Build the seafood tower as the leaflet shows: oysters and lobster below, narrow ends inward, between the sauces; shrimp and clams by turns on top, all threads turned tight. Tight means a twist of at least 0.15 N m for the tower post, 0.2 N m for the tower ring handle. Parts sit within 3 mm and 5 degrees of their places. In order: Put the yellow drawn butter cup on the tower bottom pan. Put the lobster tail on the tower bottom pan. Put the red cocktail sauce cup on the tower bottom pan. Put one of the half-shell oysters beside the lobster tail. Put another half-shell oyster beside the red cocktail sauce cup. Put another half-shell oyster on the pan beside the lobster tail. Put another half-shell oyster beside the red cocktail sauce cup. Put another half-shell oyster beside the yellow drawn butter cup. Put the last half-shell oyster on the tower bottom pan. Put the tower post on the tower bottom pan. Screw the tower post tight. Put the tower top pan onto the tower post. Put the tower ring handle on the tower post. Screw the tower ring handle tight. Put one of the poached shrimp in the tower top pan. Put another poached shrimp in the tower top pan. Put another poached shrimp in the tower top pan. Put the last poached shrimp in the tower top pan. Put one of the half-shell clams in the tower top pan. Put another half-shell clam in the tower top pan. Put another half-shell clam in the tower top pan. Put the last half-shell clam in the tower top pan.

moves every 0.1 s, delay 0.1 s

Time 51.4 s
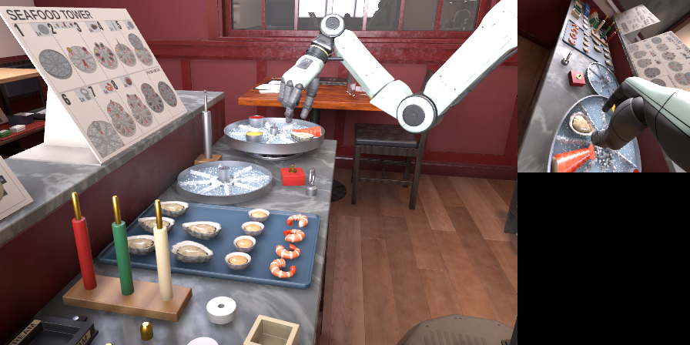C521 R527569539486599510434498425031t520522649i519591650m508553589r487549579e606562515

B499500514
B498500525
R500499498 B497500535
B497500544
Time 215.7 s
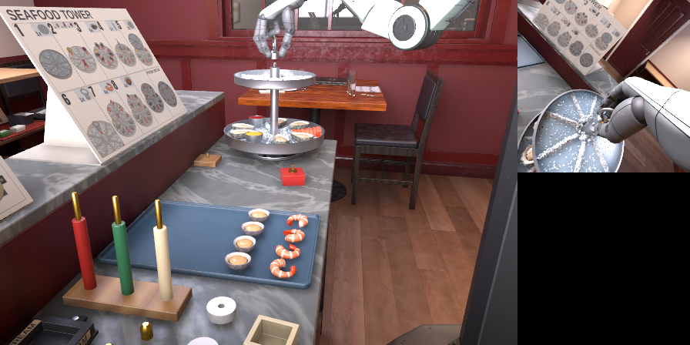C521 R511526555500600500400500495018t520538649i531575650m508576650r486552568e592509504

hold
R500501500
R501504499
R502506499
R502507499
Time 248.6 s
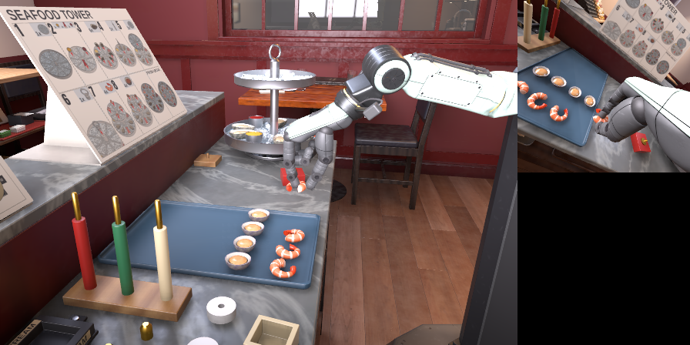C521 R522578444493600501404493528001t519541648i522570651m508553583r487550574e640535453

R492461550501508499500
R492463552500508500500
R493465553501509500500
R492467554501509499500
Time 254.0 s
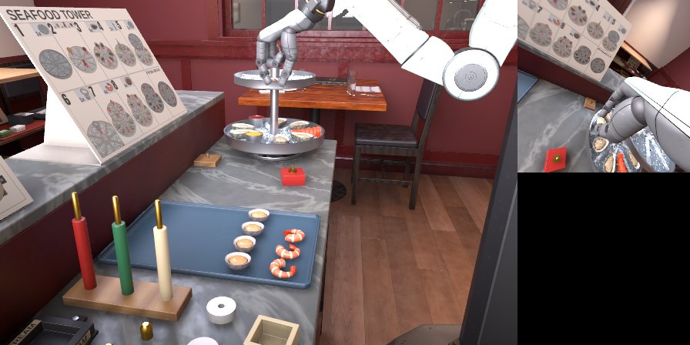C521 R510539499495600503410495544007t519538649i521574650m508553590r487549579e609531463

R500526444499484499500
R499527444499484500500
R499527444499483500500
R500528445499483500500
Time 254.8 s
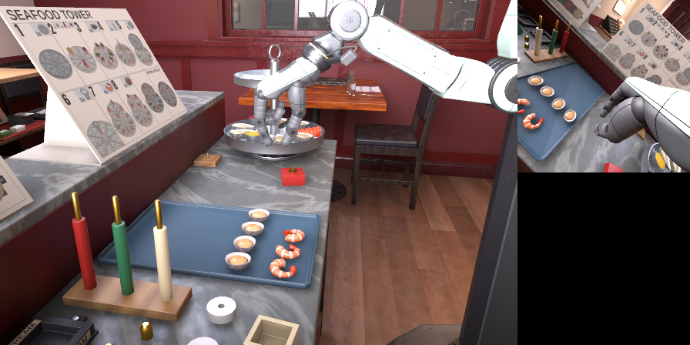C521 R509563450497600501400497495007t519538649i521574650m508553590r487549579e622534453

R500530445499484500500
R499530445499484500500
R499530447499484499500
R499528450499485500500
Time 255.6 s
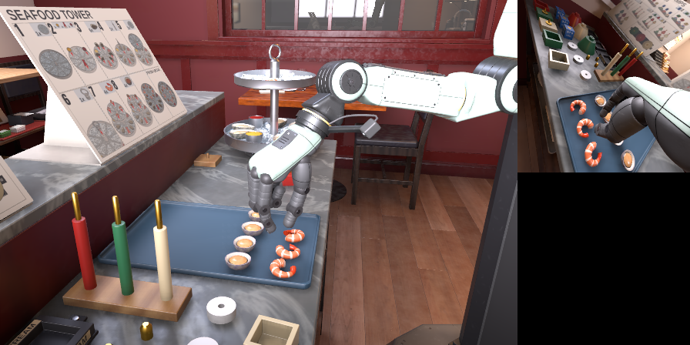C521 R509586407498600500412498453007t519538649i521574650m508553590r487549579e618533448

hold
hold
hold
hold
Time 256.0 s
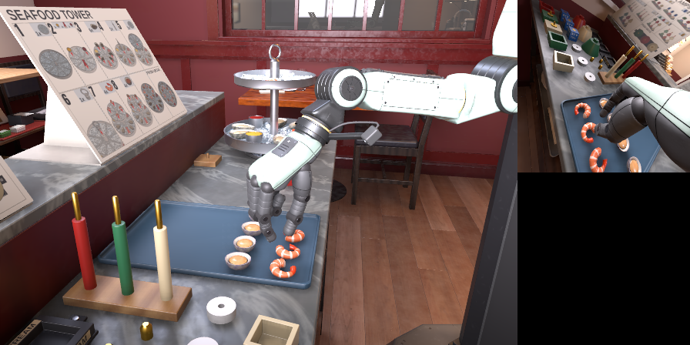C521 R509588404498600499413498451007t519538649i521574650m508553590r487549579e617533447

R500503500
R501507500500499500500
R501512500
R501515500
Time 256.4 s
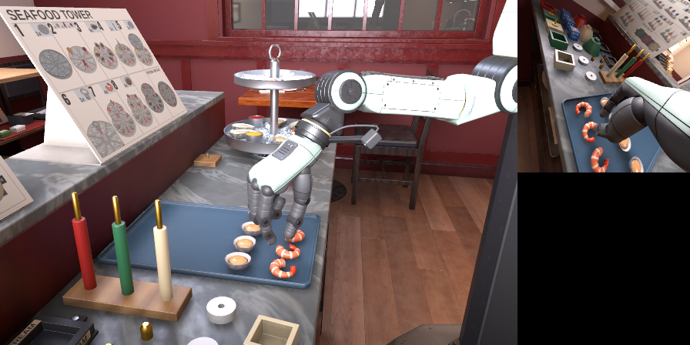C521 R509590404498600499413498450007t519538649i521574650m508553590r487549579e617533447

R500514499
R500512499
R500507500
R500504500
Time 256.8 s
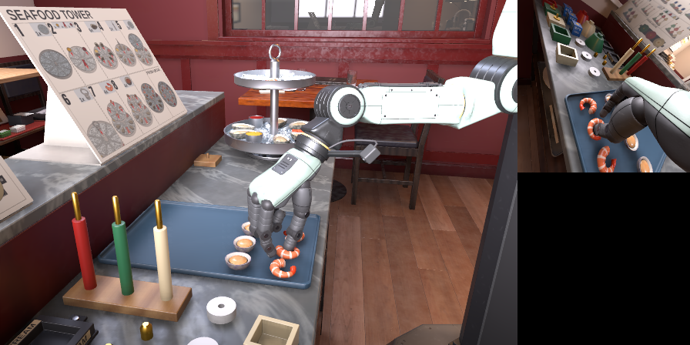C521 R510596404498600499413498450007t519538649i521574650m508553590r487549579e617533447

R500502500
hold
Ri500499500
Rt500501500i500496500
hold
Ri500496500
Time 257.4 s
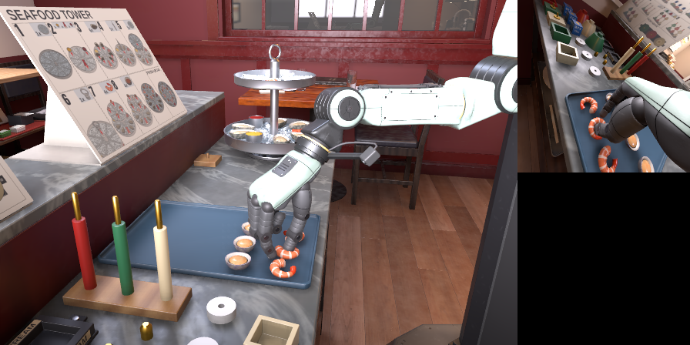C521 R509596404498600499413498450005t519538649i521573650m508553589r487549579e617533447

Ri500496500
Ri500496500
Rt501504499i501498499m500500499
Rm500500497r500500497
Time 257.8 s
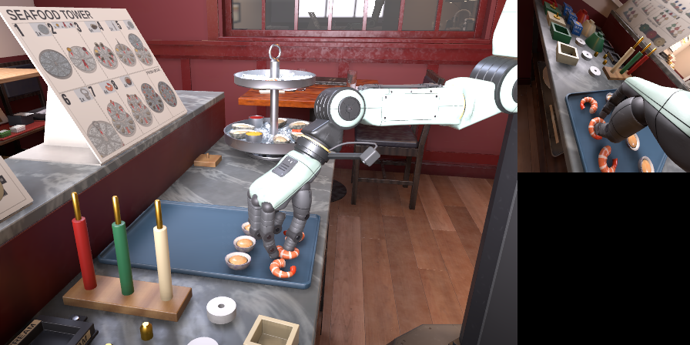C521 R509596404498600499413498450003t519539649i521569651m508553589r487549579e617533447

Rt501506499i501497499m500500496
Ri500496499m500500496r500500496
Ri500495499m500500496r500500497
hold
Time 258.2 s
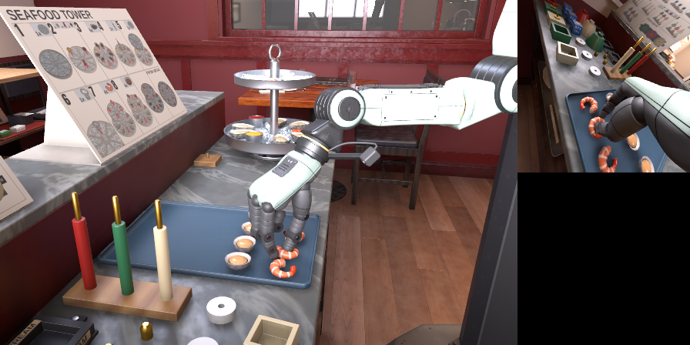C521 R509596404498600499413498450002t520541649i522570650m508553585r487549576e617533447

hold
R500500500
R500499500t500504499m500500499r500501499
R500498500
R500498500
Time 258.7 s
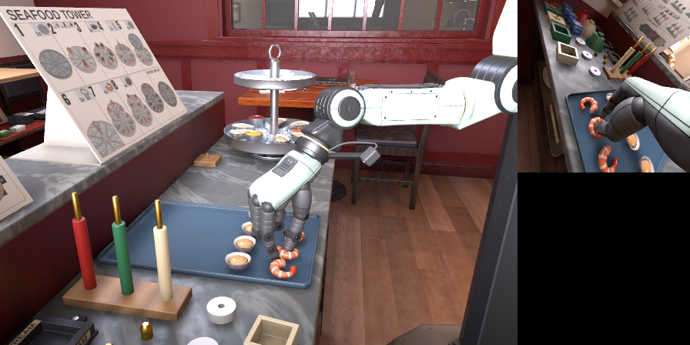C521 R510596404498600499413498450002t519540649i521570650m508553583r487549574e617533447

R500497500
R500496500
R501490501
R503483503
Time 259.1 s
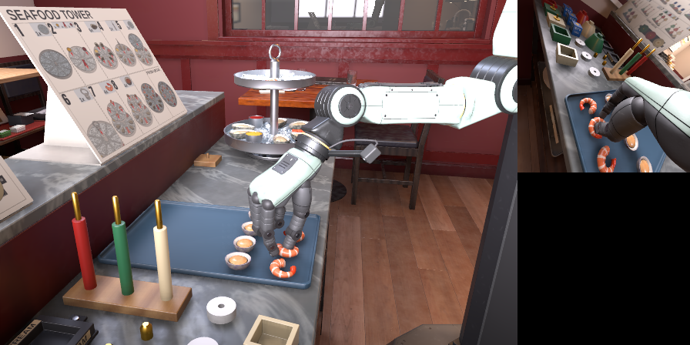C521 R510595404498600499413498450002t519540649i521570650m508553582r487550573e617533447

R510473510500502500500
R518466518500504500500
R527464528500506500500
R533464535500507500500
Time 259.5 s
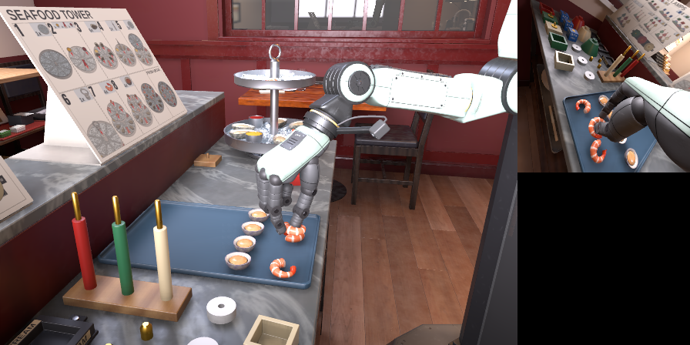C521 R514584408498600499412497453002t519540649i521570650m508553582r487550573e623534449

R536467540500508499500
R536470543500509499500
R535472545500509499500
R534473547501509499500
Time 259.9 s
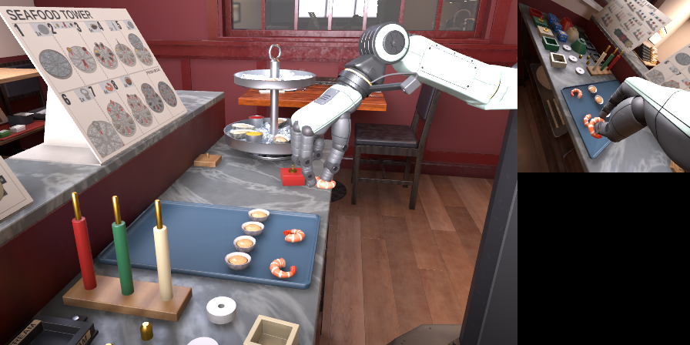C521 R529569425497600498407497464002t519540649i521570650m508553582r487550573e639535453

R532475549501510499500
R530476550501511499500
R526478549501510499500
R522480548501510498500
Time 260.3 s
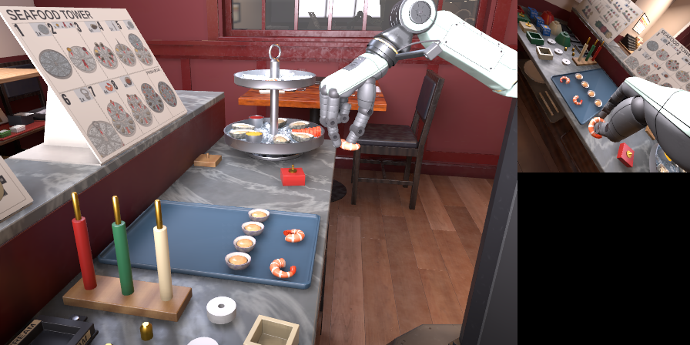C521 R543557446497600499402496479002t519540649i521570650m508553582r487550573e653534451

R518481548501510498500
R516481548501510499500
R514482549501510499500
R510482552501510499500
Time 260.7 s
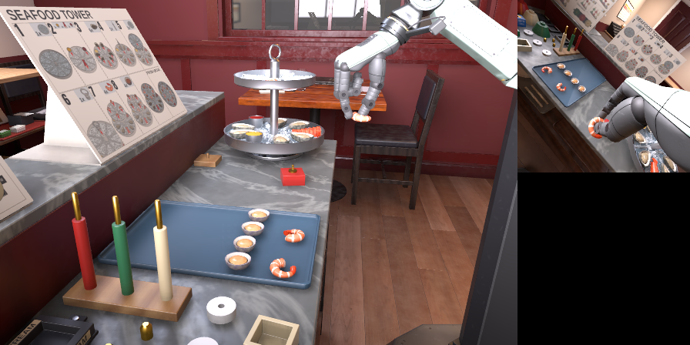C521 R552549467497600499400497493002t519540649i521570650m508553582r487550573e653533445

R507482555501511499500
R503481559501512499500
R499481561501512499500
R494482562501512499500
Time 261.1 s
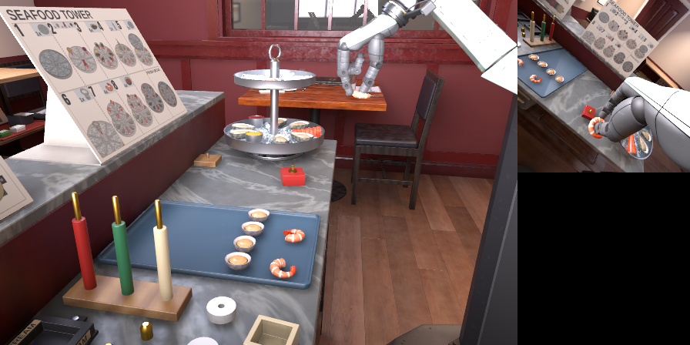C521 R556540491497600499401497510002t519540649i521570650m508553582r487550573e641535449

R490484562501513499500
R485485562501513499500
R481486560501512500500
R476487559501512500500
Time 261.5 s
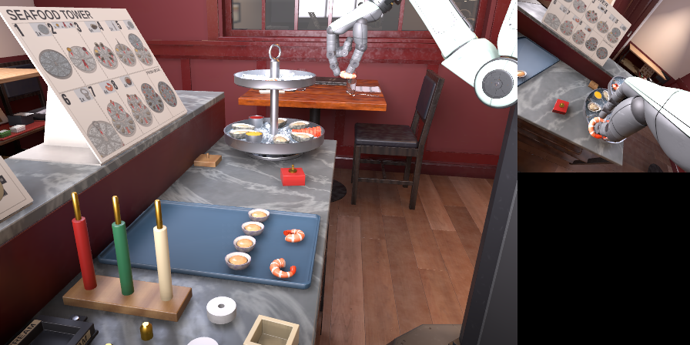C521 R552533517498600500404498528002t519540649i521570650m508553582r487550573e625534465

R473489558501512500500
R469491557501511500500
R466493555501511500500
R463495553501511501500
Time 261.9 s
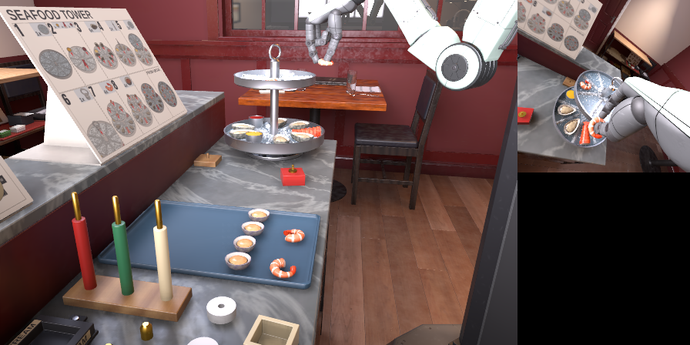C521 R540529542498600500410499544002t519540649i521570650m508553582r487550573e612527483

R461498552502511501500
R460502550502510500500
R460507546502509501500
R465513537502508501500
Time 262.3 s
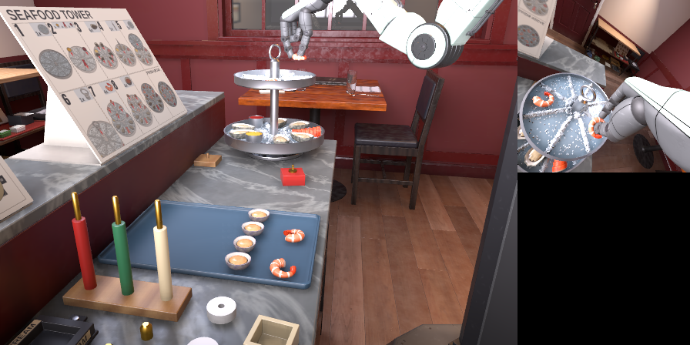C521 R524528565499600500418500557002t519540649i521570650m508553582r487550573e599517497

R474516527502506501500
R484515515502504501500
R493513507
R498507502
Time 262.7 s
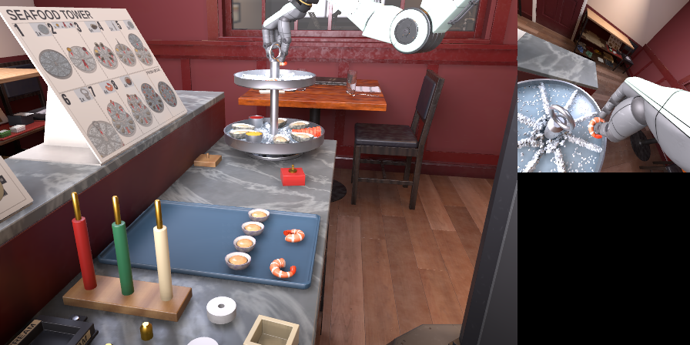C521 R513534577499600500424499565002t519540649i521570650m508553582r487550573e592511502

hold
R500500500
hold
hold
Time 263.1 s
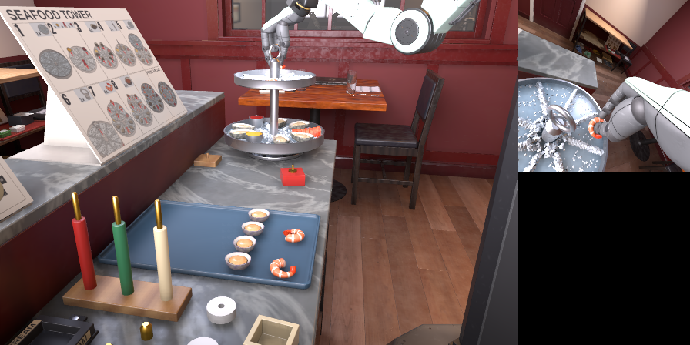C521 R512536578498600501424498565002t519540649i521570650m508553582r487550573e592511502

hold
R500503500500499500500
R500506500500498500500
R500509500
R500510500500499500500
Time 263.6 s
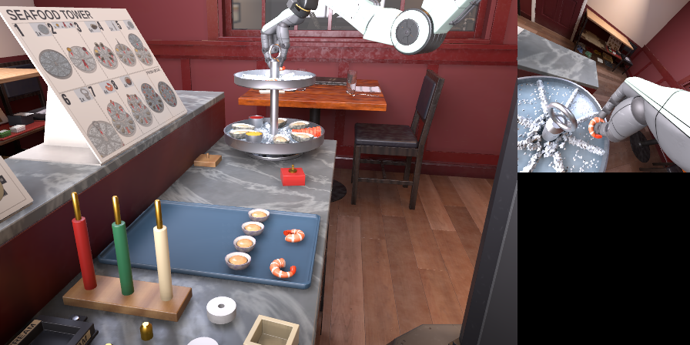C521 R512538578499600501423498564002t519540649i521570650m508553582r487550573e593511502

R501508500
R501505500t500503499i500497499
R500502500t500501500i500499500
Rt500499500i500501500
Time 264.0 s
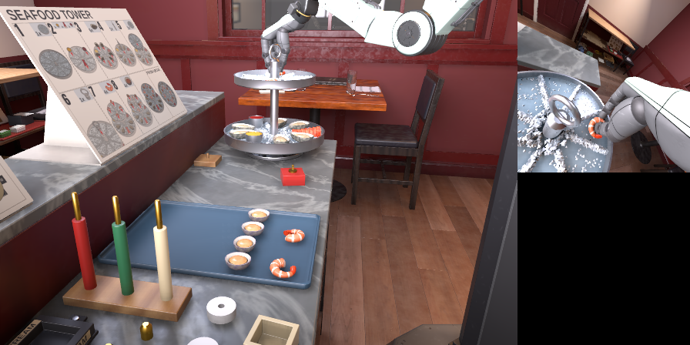C521 R512541578499600501423498563002t519540649i521570650m508553582r487550573e593512501

hold
Rt500499500i500501500
Rt500499500i500501500
Ri500501500
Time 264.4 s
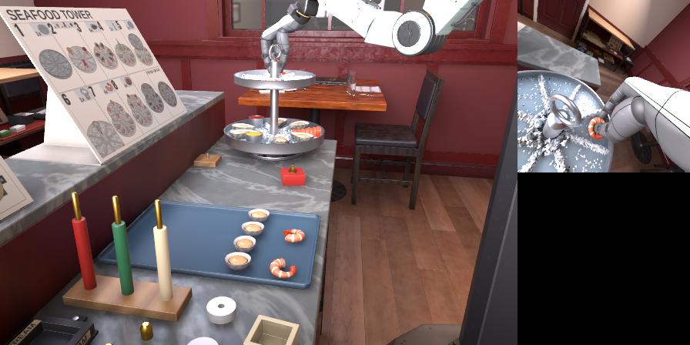C521 R512541578499600501423498563004t519539649i521571650m508553582r487550573e593512501

R500497500
R500495500i499502500m500500501r500500501
R500493500t500501500m500500503r500499503
R500493499r500499505
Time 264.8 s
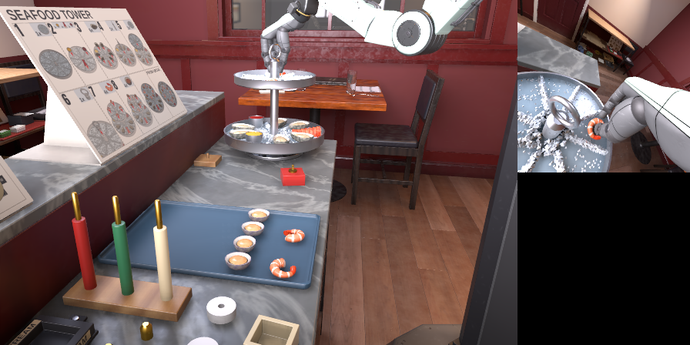C521 R512540578498600502423498563005t519538649i521572650m508553582r487550573e593512501

Ri500501500m500500503
Rm500500503r500500503
R501500500
Rm500500502
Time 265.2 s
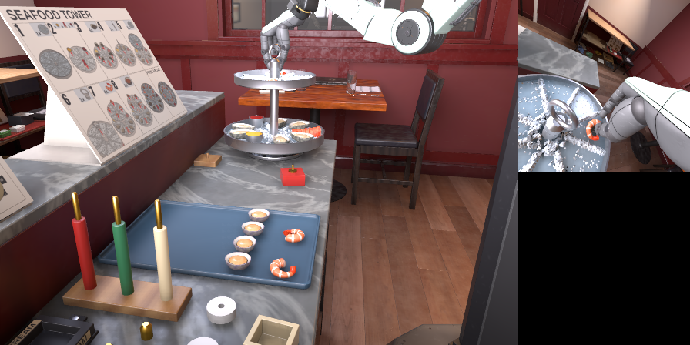C521 R512538578499600501423498563005t519539649i521573650m508553586r487549578e593511502

Rm500500502
hold
R500496500
R500489499
R502480497500501501500t501498500i500501500
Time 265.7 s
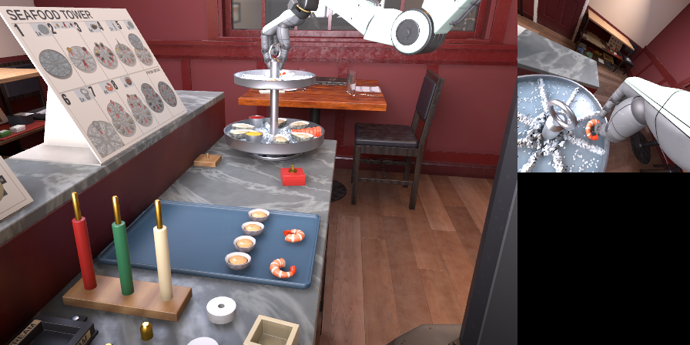C521 R512537578499600501423498563005t519539649i521573650m508553589r487549579e593511502

R505473492499503501500
R511472485499504500500t500499500
R517476475500504500500
R523484465499505500500
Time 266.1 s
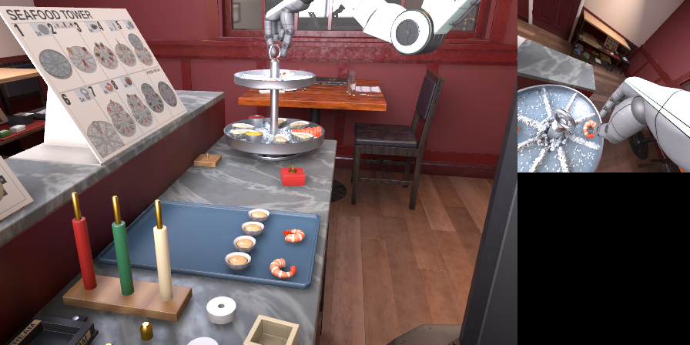C521 R516526573497600501425497567007t520538649i521574650m508553589r487549579e593512501

R528491455499506501500
R529499449498506501500
R529507446498506501500
R526512445498507500500
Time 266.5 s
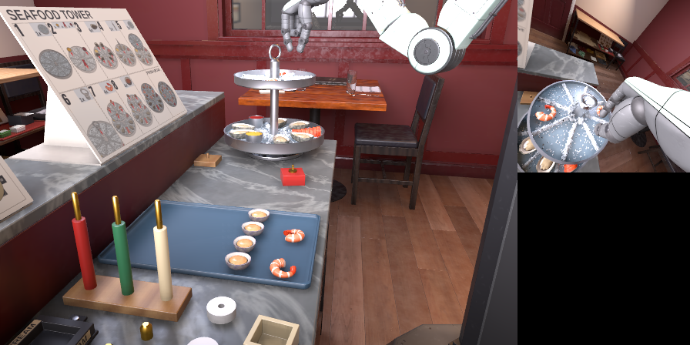C521 R527523553495600501432496573007t519538649i521574650m508553589r487549579e600521490

R523516445498507500500
R521518444498506501500
R518520444498506501500
R515522444498506501500
